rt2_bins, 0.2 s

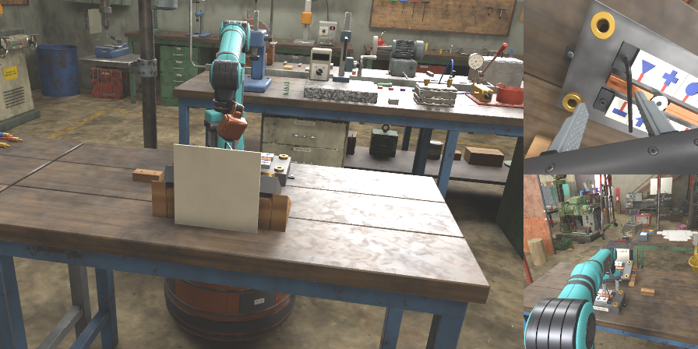R 455 147 78, 0 0 -100, -76 65 -1, 64. Base. Camera 1677 691 524, -88 -30 -36, -34 94 5

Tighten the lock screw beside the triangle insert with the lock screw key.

0 137 118 128 128 128 128 108 128 128 128
